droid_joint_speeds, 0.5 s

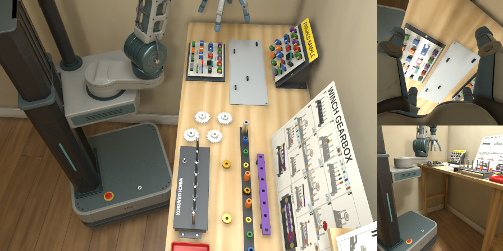R joints 17 -41 11 88 -1 81 60, 561 104 966, 0 0 -100, 81 -58 0, 160, tips 0 -93 157, 94 0 157, 0 93 158, -94 0 158. Torso joints 477. Base. Camera 114 -912 1725, 17 57 -81, 96 -29 -1

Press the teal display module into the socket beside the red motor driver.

done
